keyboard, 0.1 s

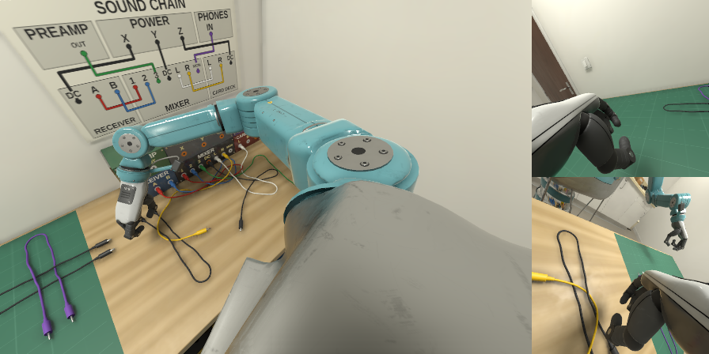R -316 454 281, -12 98 13, -22 10 -97, 11, tips 17 28 107, 17 66 107, 6 43 74. L -502 392 -140, -25 88 40, 96 29 -4, 12, tips 17 -28 107, 17 -66 108, 6 -44 74. Base. Head -68 45. Camera 510, 0 71 71, 100 0 0

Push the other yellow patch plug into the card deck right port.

R> d11 s2 k1 q4 l4 L> x1
